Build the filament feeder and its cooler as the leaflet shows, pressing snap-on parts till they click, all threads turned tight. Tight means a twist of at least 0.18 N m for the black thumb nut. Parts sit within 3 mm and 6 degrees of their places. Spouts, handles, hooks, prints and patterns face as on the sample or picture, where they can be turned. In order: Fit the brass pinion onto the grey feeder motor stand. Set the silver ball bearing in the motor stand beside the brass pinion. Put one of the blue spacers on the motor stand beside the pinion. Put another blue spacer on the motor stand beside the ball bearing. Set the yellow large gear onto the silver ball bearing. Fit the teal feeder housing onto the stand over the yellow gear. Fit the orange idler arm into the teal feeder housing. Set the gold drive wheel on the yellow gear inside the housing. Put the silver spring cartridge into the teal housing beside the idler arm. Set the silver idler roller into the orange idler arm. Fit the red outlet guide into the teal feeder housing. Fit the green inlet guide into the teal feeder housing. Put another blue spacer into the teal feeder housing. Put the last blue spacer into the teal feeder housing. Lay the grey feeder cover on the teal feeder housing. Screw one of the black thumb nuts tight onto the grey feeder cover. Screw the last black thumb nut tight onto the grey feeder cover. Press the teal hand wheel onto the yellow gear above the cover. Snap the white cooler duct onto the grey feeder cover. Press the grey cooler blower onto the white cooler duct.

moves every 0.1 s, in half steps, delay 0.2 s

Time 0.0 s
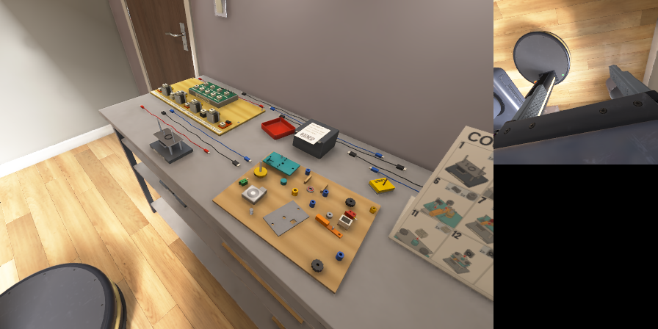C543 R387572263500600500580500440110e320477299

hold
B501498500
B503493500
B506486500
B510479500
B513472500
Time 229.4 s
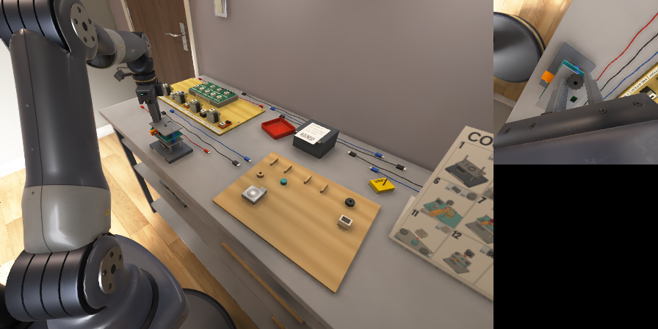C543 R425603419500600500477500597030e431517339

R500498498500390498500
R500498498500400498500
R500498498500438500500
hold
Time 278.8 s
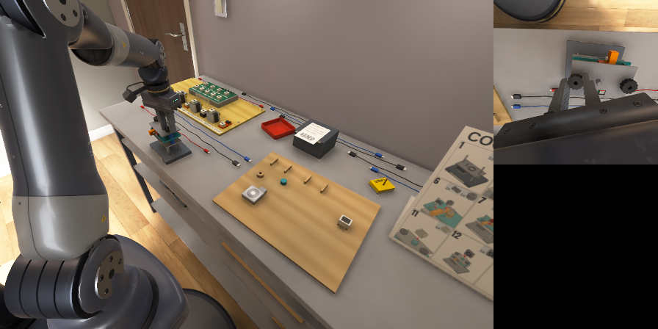C543 R439603402499600500416499555024e437507325

R500498498500610500500
R500498498500608502500
R500498498500608502500
R500498498500610502500
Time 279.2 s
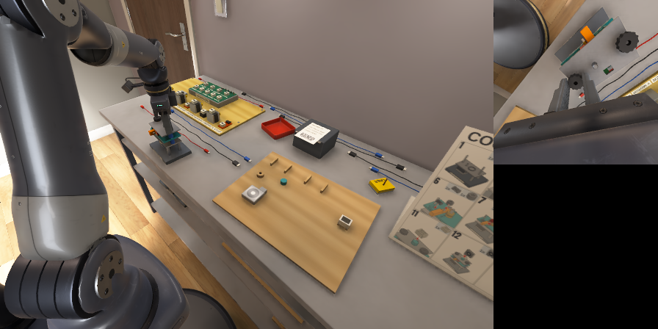C543 R440603402500600501483499599024e437507325

R500498498500608500500
R500498498498610500500
R500498498500610502500
R500498498500608502500
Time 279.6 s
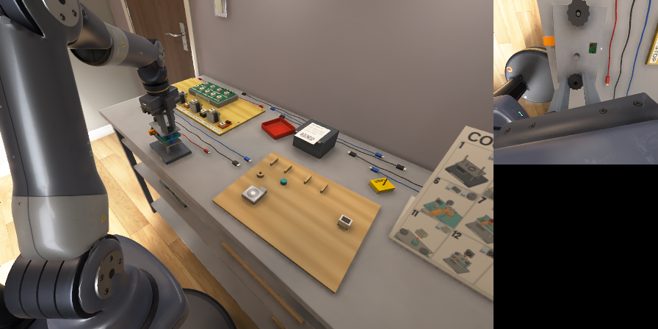C543 R439603402500600500561500579024e437507325

R500498498500608500500
R500498498500610500500
R501498496500608502500
R501498496500608502500
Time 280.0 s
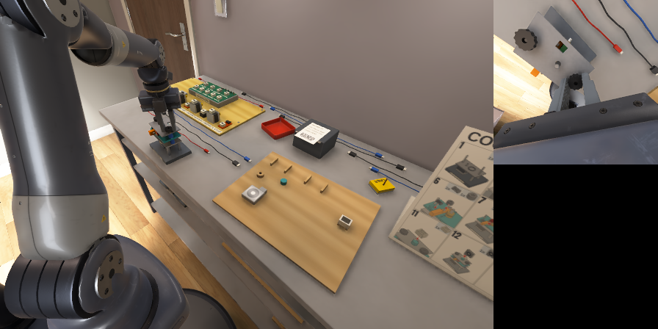C543 R439603402500600500600500508023e437507325

R501498496500608502500
R500498498500608502500
R500498498500608502500
R500498498500610502500
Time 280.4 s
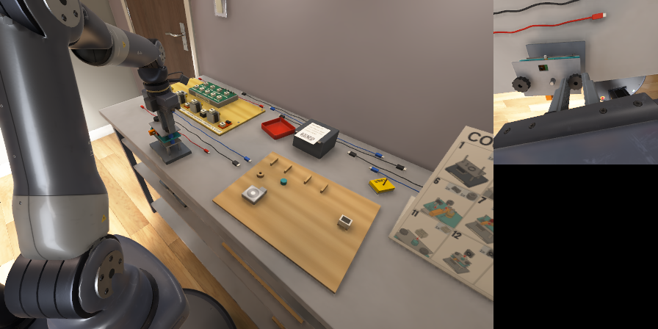C543 R440603402500600500574500432023e437507325

R500498498500608502500
R500498498500608500500
R500500498500610500500
R500500498500608500500
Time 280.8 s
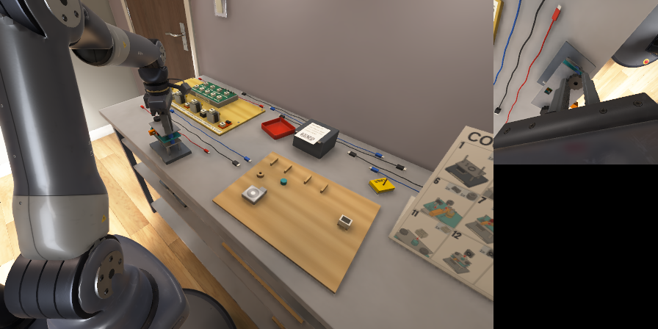C543 R440603402499600499500499400023e437507326

R500500498500608500500
R500500498500610500500
R500500498500610502500
R500500498500600502500
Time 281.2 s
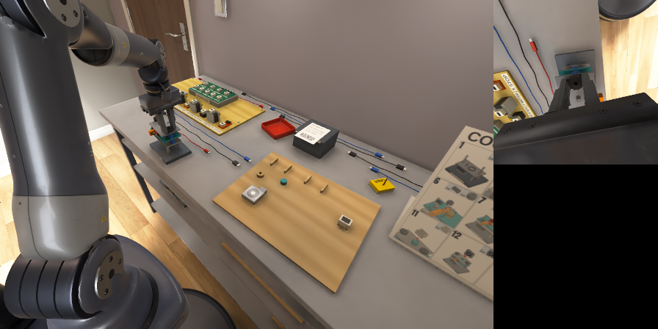C543 R440603402499600500426500432023e437507325

R500500498500564500500
hold
hold
hold
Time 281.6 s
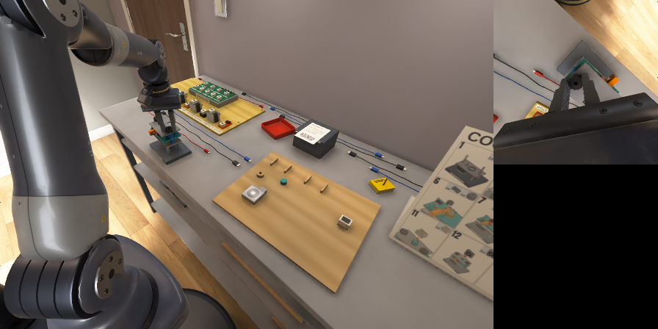C543 R439603402499600500401500485023e437507325

R500500498500500500510
R500500498500500500508
hold
hold
R502498498500476500500
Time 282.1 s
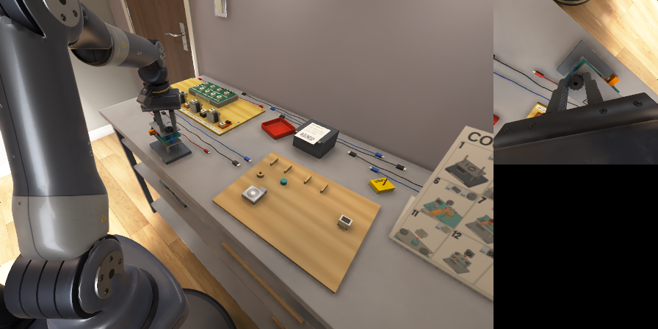C543 R439604402499600500401499485031e437507325

R502496498500432500500
R500498498500402500500
R500498498500394500500
R500498498500390500500
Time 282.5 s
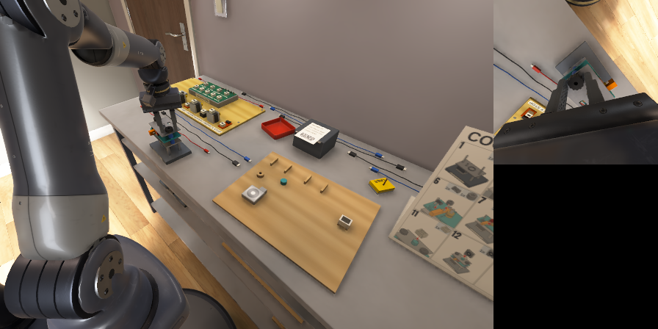C543 R440603402499600500408499462031e437507325

R500498498502390500500
R500498498502392500500
R502498498500392500500
R502498498500390500500
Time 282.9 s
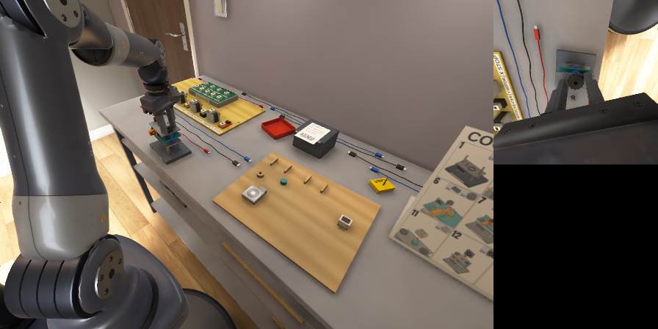C543 R439603402499600500465500406031e437507325

R501498496500392500500
R501498496500390500500
R500500498500392500500
R500500498500392500500
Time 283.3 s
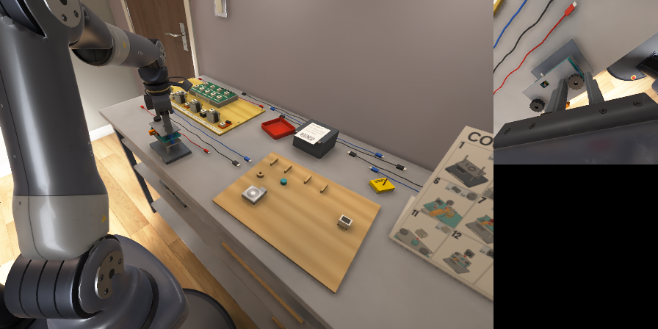C543 R439603402499600500546500411031e437507325

R500498498502392500500
R502498498502392500500
R502498498500392498500
R500498498500392498500
